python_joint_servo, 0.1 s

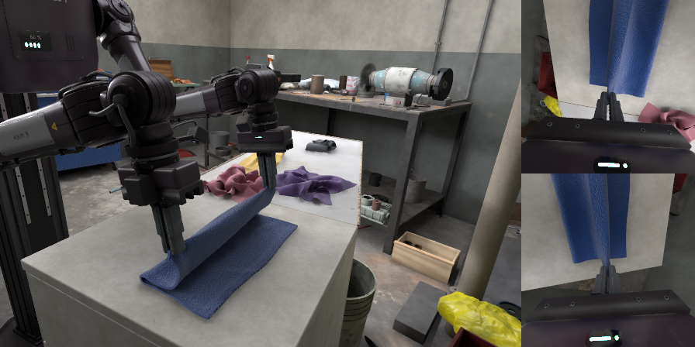R joints 29 -2 -4 82 -5 -101 -78, 617 -177 898, 18 0 -98, 98 -4 18, 4. L joints 34 -5 -9 74 -5 -98 -76, 635 120 898, 18 0 -98, -98 4 -18, 4. Torso joints 745. Base. Camera 901 -492 1160, -40 85 -34, 90 44 4
right.servo_j([0.512, -0.038, -0.076, 1.431, -0.082, -1.759, -1.366])
right.gripper.move(0.004)
left.servo_j([0.597, -0.092, -0.166, 1.296, -0.092, -1.718, -1.327])
left.gripper.move(0.004)
torso.move(0.745)
base.move(0.000, 0.000, 0.000)

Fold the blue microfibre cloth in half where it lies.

right.servo_j([0.583, -0.044, -0.061, 1.273, -0.085, -1.729, -1.372])
left.servo_j([0.672, -0.104, -0.144, 1.126, -0.094, -1.673, -1.335])
